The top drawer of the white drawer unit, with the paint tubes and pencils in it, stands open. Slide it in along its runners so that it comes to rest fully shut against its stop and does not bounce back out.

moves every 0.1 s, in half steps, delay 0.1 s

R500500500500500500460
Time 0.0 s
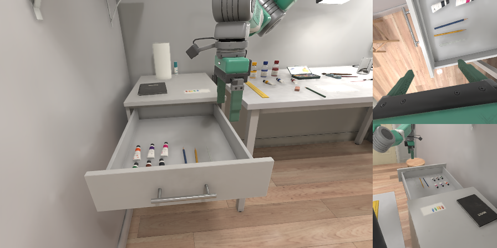C527 R524547359500600500491500600110e567491434

R502502494504496500460
R502504484512490502460
R505510462520482504460
R509516440528476504460
R513530420532472504460
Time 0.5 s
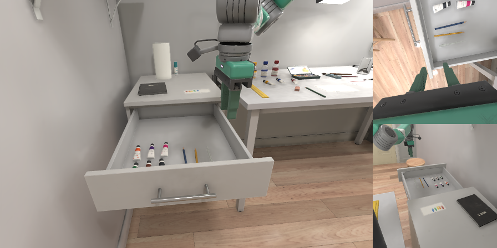C527 R525548355498600508484491598030e563490430

R513544408532470506500
R513560410532472506500e458488365
R513576418532470506500e472488358
R509590436532470506500e490494362
R507602456532470506500e510502372
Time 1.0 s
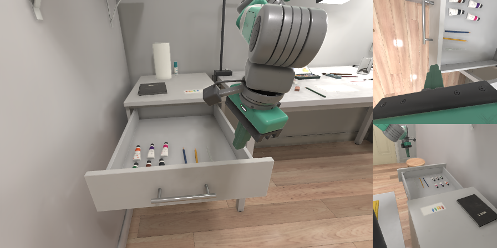C527 R528563334489593536461463584000e552487395

R506608484532470506500e524508388
R500608506532470506500
R496598524532470504500
R496580532532472504500
R494554530528474504500
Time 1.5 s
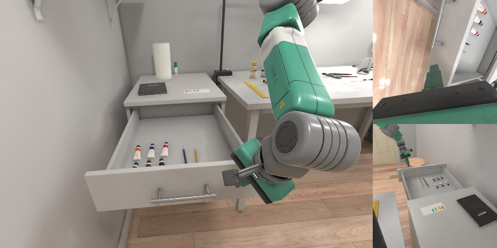C527 R528585334477581554446443562000e558489374

R494534524520480504500
R496518516512488502500
R498508506
hold
hold
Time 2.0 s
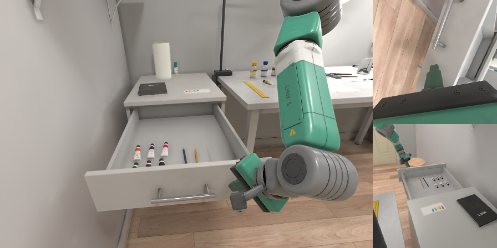C527 R527591338468573561441435548000e566491364

R500500502
R500500508
R498500518
R496500528
R496500536
R497500542
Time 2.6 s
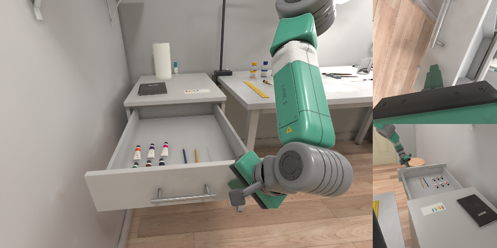C527 R527591341468573560441435548000e564492368

R497500550
R495500568e477502570
R493500590e475500584
R491500606e477498596
R491500612e483498602
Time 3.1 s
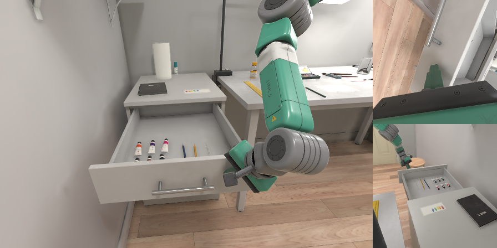C527 R526591353468574560441435548000e559493383

R490500614e487494602
R490500616e489490598
R490500616e493486594
R490500616e495484590
R492500616e499480586
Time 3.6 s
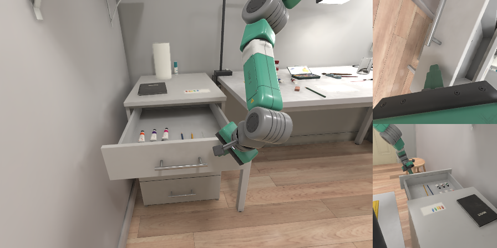C527 R523591377468574560441435548000e556491406

R492500616e501478582
R492500614e503476578
R492500614e509478576
R492500616e529490584
R492500618e551500585
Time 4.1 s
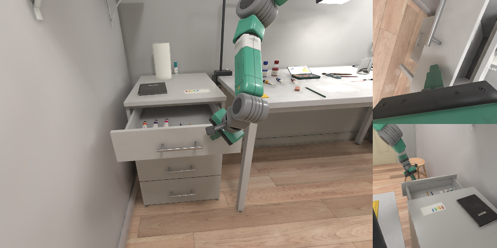C527 R521591404468574560441435548000e558486430

R492500618e563506583
R492500616e561502573
R492500612e561502567
R491500608e563504557
R493500600e559504549
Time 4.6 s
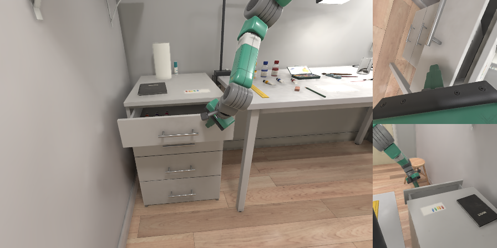C527 R519591427468574560441435548000e569486444

R493500592e553504539
R495500584e546502531
R495500578e536498526
R497500568e532500520
R497500558e530504514
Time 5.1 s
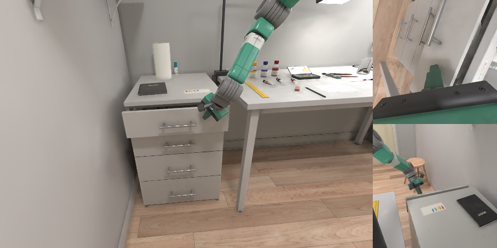C527 R517591446468574560441435548000e581487453

R499500546e524504510
R499500538
R498500532
R498500528
R500500524
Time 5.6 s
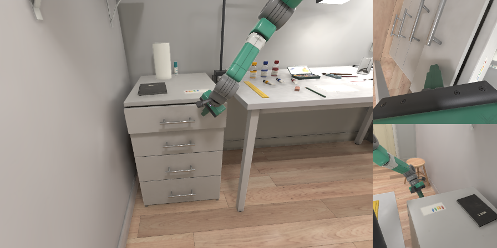C527 R517591456468573560441435548000e586487456

R500500518
hold
hold
hold
hold
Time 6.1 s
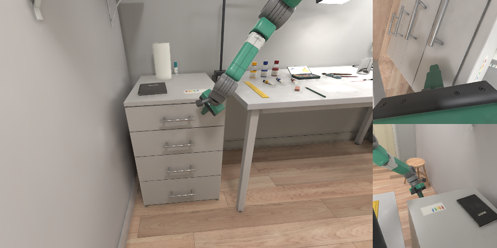C527 R517591459468573560441435548000e586486456

hold
hold
R500498488
R502496472
R505486442
R507476420500500500540
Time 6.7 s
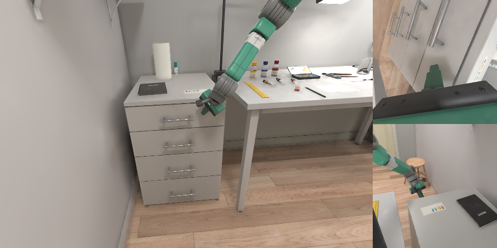C527 R517591456469573561441435548000e585487455

R507462404500500500540
R507452404500500500540
R507448414500500500540
R507450428500500500540
R505460448500500500540
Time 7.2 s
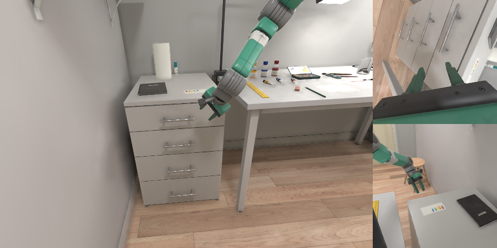C527 R519581435468573560441435548074e584489453

R502474466500500500528
R500488486
hold
hold
hold
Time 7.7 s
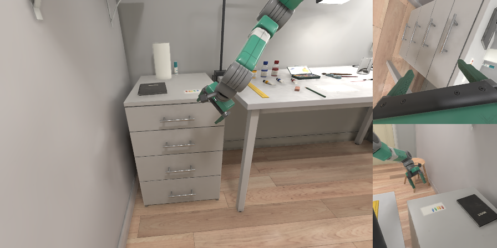C527 R519576429468573560441435548110e583489452

hold
hold
hold
hold
hold
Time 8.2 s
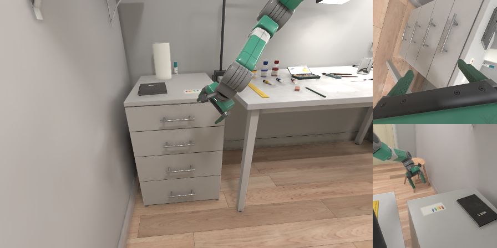C527 R519576429468573560441435548110e583489452

hold
hold
hold
hold
hold
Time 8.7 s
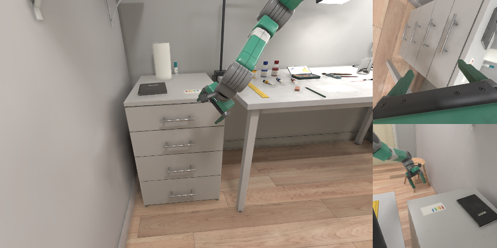C527 R519576429468573560441435548110e583489452

done
